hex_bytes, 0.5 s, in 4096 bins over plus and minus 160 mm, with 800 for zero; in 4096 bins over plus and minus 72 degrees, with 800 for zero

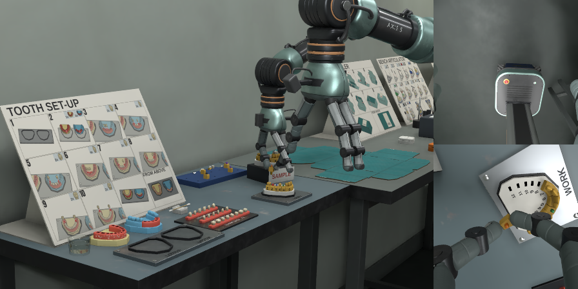R 143 396 1784, 0 100 0, 50 1 -87, 52, tips 0 -12 144, 12 12 144, -12 102 129. L 174 233 1148, 0 100 0, -56 0 83, 126, tips 0 75 145, 12 -74 147, -12 -74 147. Base. Camera 1293, 0 19 98, 100 -2 0

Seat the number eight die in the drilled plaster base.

93F9FE8507FC8013A49B08008008008008008008008008007FD7FC7FF800800800000800800800800800800800800800800800800
